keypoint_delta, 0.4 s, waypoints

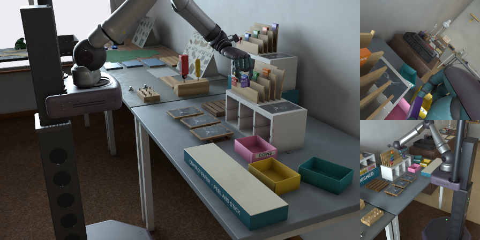R 241 373 1387, 19 94 -29, 59 -34 -73, 20, tips 15 22 125, 15 71 125, 6 45 63, -10 43 56, -22 42 51. Base. Camera 630, -1 36 93, 100 3 0

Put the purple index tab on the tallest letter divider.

R597441509511498509487512526t501508499i501493498m500500500r500500500l500500500 B500500500
